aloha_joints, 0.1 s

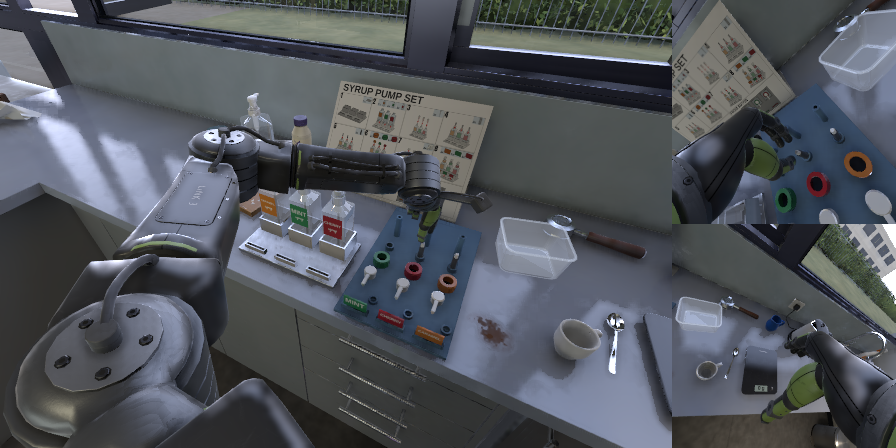R joints 98 23 -61 80 -120 100 -132, 585 -108 371, 0 0 -100, 100 0 0, 96, tips 15 -12 123, 21 106 124, 4 106 125, -13 107 122, -28 104 102. L joints 83 56 -93 94 50 -65 69, 580 332 93, 0 1 -100, -94 -35 0, 20, tips 15 -30 124, 24 -64 125, 6 -65 125, -10 -40 66, -22 -39 59. Torso joints 452. Base. Head 48 41. Camera 81 64 579, 50 56 -66, 74 -67 0
[1.449, 0.976, -1.624, 1.634, 0.879, -1.130, 1.209, 0.21, 0.015, -0.030, 0.124, 0.024, -0.064, 0.125, 0.006, -0.065, 0.125, -0.010, -0.040, 0.066, -0.022, -0.039, 0.059, 1.704, 0.398, -1.062, 1.398, -2.092, 1.749, -2.313, 1.00, 0.015, -0.012, 0.123, 0.021, 0.106, 0.124, 0.004, 0.106, 0.125, -0.013, 0.107, 0.122, -0.028, 0.104, 0.102, 0.452, 0.000, 0.000, 0.000, 0.840, 0.712]

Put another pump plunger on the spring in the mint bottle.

[1.446, 0.969, -1.622, 1.636, 0.877, -1.134, 1.215, 0.21, 0.015, -0.030, 0.124, 0.024, -0.064, 0.125, 0.006, -0.065, 0.125, -0.010, -0.040, 0.066, -0.021, -0.039, 0.060, 1.704, 0.398, -1.062, 1.398, -2.092, 1.749, -2.312, 1.00, 0.015, -0.012, 0.123, 0.021, 0.106, 0.124, 0.004, 0.106, 0.125, -0.013, 0.107, 0.122, -0.028, 0.104, 0.102, 0.452, 0.000, 0.000, 0.000, 0.839, 0.712]
